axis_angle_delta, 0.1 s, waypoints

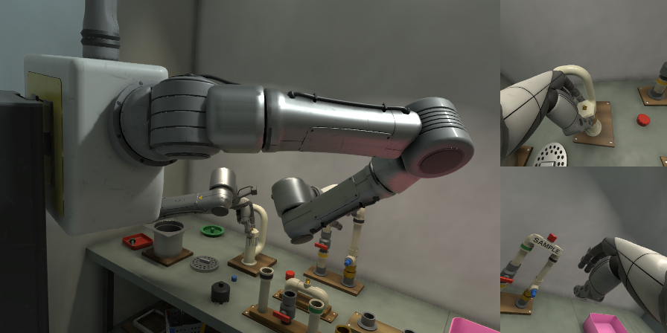R 634 -171 291, 64 -7 -76, 76 -9 64, 37, tips 14 24 134, 26 77 136, 7 77 135, -11 44 71. L 610 156 131, 22 -27 -94, -78 -63 0, 20, tips 15 -26 133, 16 -77 135, 7 -49 67, -11 -46 60. Base. Camera -202 -706 633, 65 72 -23, 75 -65 9

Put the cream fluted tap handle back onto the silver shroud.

right position: 0.0 0.0 0.0; rotation: -0.03 1.00 -0.07 0.5; gripper: 3.8; thumb: 0.0 0.0 0.0; index: 0.0 0.1 0.0; ring: 0.0 0.0 0.0
left position: 0.0 0.0 -0.5; rotation: 0.10 0.56 0.82 0.8; gripper: 0.6; thumb: 0.4 -4.2 -1.8; index: 0.9 4.6 -2.2; middle: 0.0 0.0 0.0; ring: 0.0 0.0 0.0
base: 0.0 0.1 0.0
